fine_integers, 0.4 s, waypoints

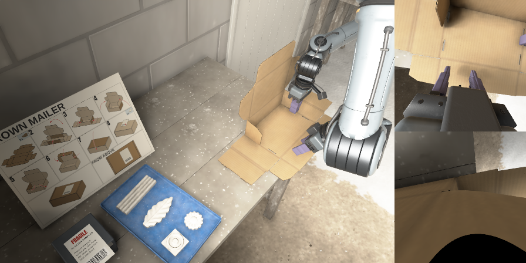R 226 -78 795, 0 0 -100, 0 -100 0, 7. L 95 107 827, 47 -1 -88, -1 -100 0, 47. Base. Camera -89 857 1630, 45 -50 -74, -72 -69 3
22627,-7833,79491,-31387,41,-13,664,9471,10684,82692,30444,-102,7591,4727,0,0,0

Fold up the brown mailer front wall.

22674,-7896,78757,-31411,33,1,0,2460,9579,80589,30247,-163,8485,9,2,8,0
